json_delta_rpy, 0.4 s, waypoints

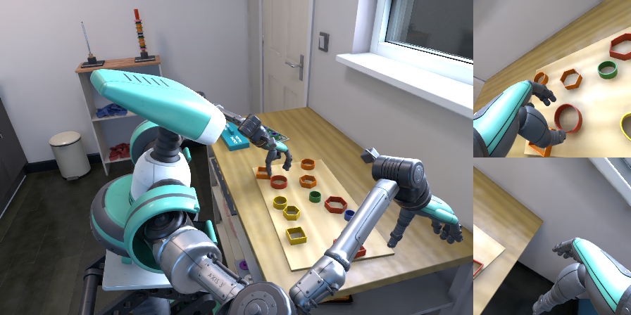R 591 -349 194, 0 0 -100, 100 -1 0, 96, tips 15 -12 123, 21 106 124, 4 106 125, -13 107 122, -28 104 102. L 483 178 72, 1 -2 -100, -96 -26 0, 56, tips 15 -11 125, 24 -82 126, 6 -83 126, -10 -40 66, -22 -39 60. Base. Camera 115 -746 696, 20 84 -50, 97 -25 -5

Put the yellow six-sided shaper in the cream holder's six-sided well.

{"right": {"position": {"x": 0.4, "y": -0.4, "z": -0.4}, "rotation": {"roll": 0.1, "pitch": 0.0, "yaw": 0.0}}, "left": {"position": {"x": -21.3, "y": -161.6, "z": -3.5}, "rotation": {"roll": 0.6, "pitch": 0.4, "yaw": -4.5}, "thumb": {"thumb_x": 0.0, "thumb_y": 0.1, "thumb_z": 0.0}, "index": {"index_x": 0.0, "index_y": 0.1, "index_z": 0.2}, "middle": {"middle_x": 0.0, "middle_y": -0.2, "middle_z": 0.0}, "ring": {"ring_x": 0.0, "ring_y": -0.1, "ring_z": -0.6}, "little": {"little_x": 0.2, "little_y": 0.0, "little_z": 0.1}}}
